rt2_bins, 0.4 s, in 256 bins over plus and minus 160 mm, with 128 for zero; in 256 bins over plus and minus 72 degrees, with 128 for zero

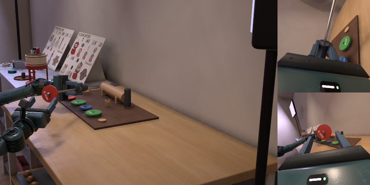R 415 -132 146, 53 78 32, 82 -58 4, 75. L 594 123 116, 70 -71 7, -7 -16 -98, 30. Base. Camera 273 -1443 508, 34 91 -25, 94 -35 0

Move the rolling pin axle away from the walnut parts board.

0 128 128 128 128 128 128 82 128 128 128 128 128 128 214 132 133 142
